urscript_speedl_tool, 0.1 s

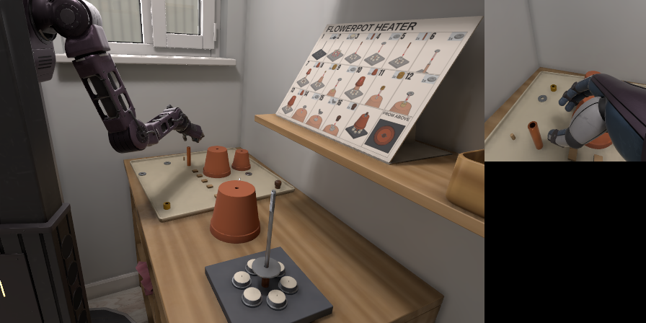R -199 383 1219, -25 77 59, 92 -1 40, 36, tips 12 15 105, 20 64 105, 6 63 105, -8 34 56, -18 33 50. Base. Camera 1319, 2 37 93, 100 -5 0

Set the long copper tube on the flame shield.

speedl(in_tool([0.040, 0.006, 0.135, 0.00, 0.00, 0.00]), a=5)
rq_move(141)
set_thumb([0.000, 0.000, 0.000])
set_index([0.000, 0.000, 0.000])
set_middle([0.000, 0.000, 0.000])
set_ring([0.000, 0.000, 0.000])
set_little([0.000, 0.000, 0.000])
set_base([0.000, 0.000, 0.00])
